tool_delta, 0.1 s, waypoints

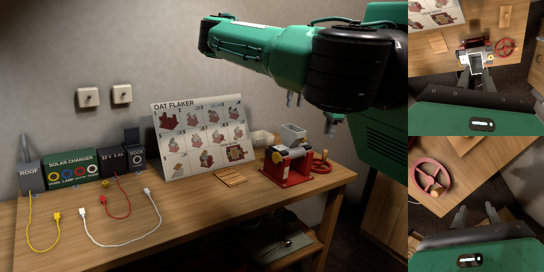R 583 491 1200, 0 100 1, 2 -1 100, 46. L 343 301 1018, 0 100 -1, 99 0 17, 29. Base. Camera 1447, 1 40 92, 100 -3 0

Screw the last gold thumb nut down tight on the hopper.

R500500500500500500500 L496407488499496444512 B500500500
